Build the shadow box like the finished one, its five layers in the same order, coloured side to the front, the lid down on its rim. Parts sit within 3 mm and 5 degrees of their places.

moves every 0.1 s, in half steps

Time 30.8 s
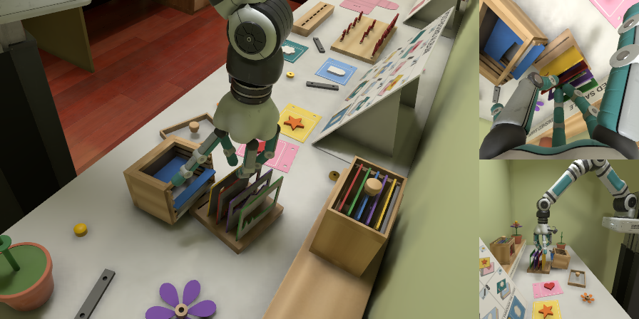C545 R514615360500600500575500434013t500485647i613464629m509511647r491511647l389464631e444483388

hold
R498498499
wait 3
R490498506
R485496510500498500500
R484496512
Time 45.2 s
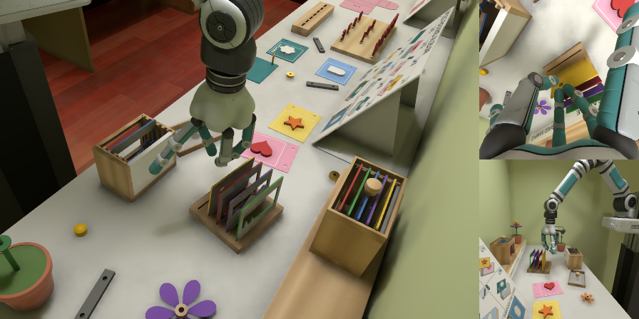C545 R506615365499600500576501435012t500486647i613463629m509512647r492511646l388464629e441478390

R530498487
R517498492
R509498496
R505498497
hold
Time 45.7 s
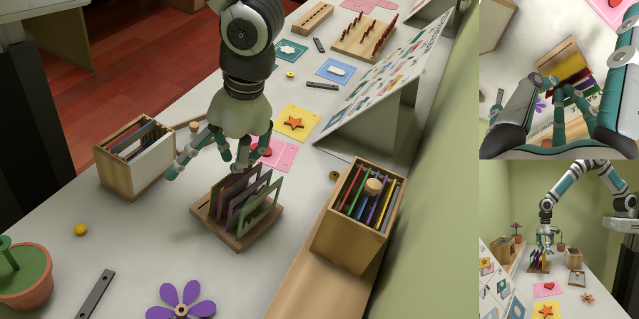C545 R511615363500600500575500434012t500486647i613463629m509512647r492511646l388464629e443481389

hold
hold
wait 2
R501506498
R501514496
R501518496
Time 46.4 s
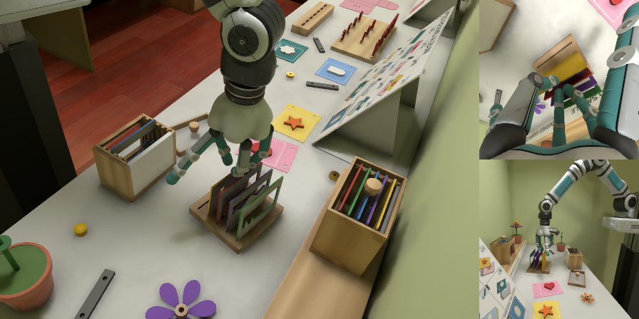C545 R512618362500600500575500434012t500486647i613463629m509512647r492511646l388464629e444483389

R501518498
R498516499
R498512499
hold
hold
hold
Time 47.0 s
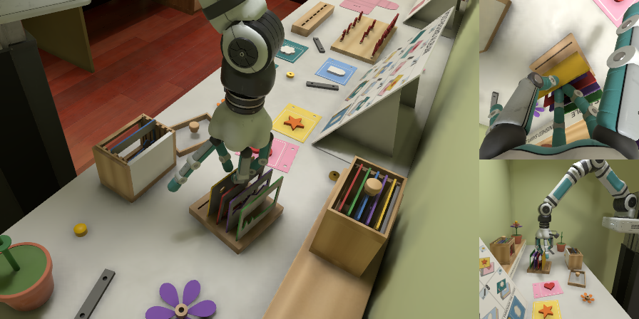C545 R512621362500600500575500434011t500486647i613463629m508511646r492511646l388464629e446485388

R496500499t500504500m498498500r502498500
Rt500505500m497496500r502497500
Rt500505500r503497500
Rt500505500m496496500r503496500
R498498501t500505500m495495502r503496500
